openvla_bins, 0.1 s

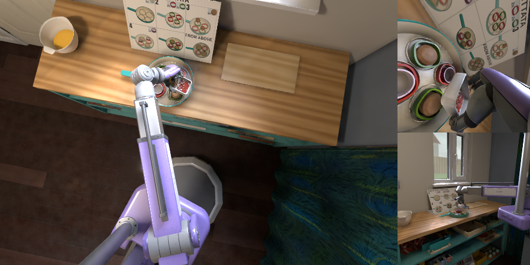R -98 -235 1029, 42 40 81, 41 -88 22, 43, tips 14 2 122, 16 88 122, 7 33 70, -8 29 65, -17 31 56. Base. Camera 1105, 0 -8 -100

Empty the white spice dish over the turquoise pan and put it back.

109 124 128 127 123 129 77 128 128 128 128 128 128 128 128 128 128 128 128 128 128 128 128 128 128
